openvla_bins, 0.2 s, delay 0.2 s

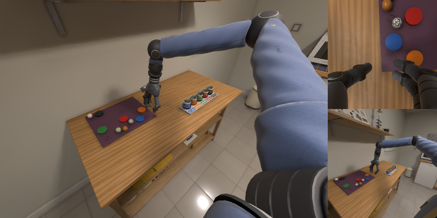R -81 -10 824, -14 82 55, -58 -52 63, 46, tips 0 -36 176, 15 33 178, -15 33 178. Base. Head -24 40. Camera 627, 0 -76 -64

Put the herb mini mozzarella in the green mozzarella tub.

98 142 115 127 123 126 79 128 128 128 128 128 128 128 128 128 128 128 128 128 128
